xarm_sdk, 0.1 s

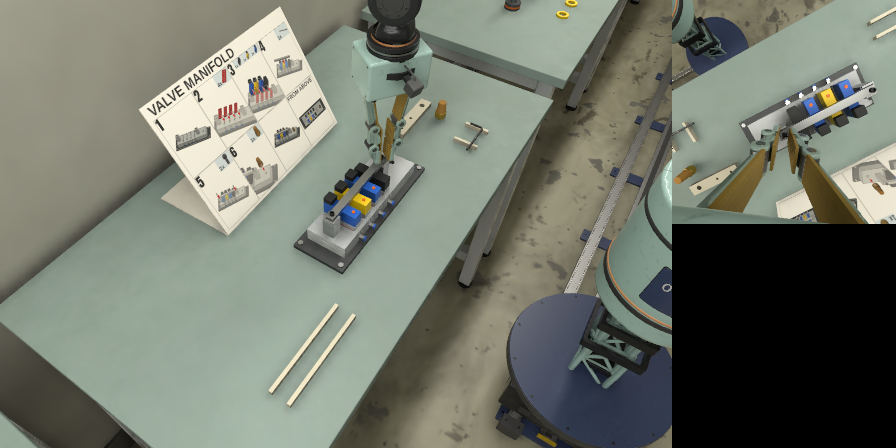R 261 -640 997, 0 0 -100, 82 -58 0, 17. Camera 969 -280 1733, -52 -35 -78, -56 83 0
arm.set_servo_cartesian([261.2, -639.5, 997.3, 180.0, 0.1, 54.7])
arm.set_gripper_position(81)

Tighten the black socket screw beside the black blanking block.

arm.set_servo_cartesian([261.2, -639.5, 997.3, 180.0, 0.1, 75.7])
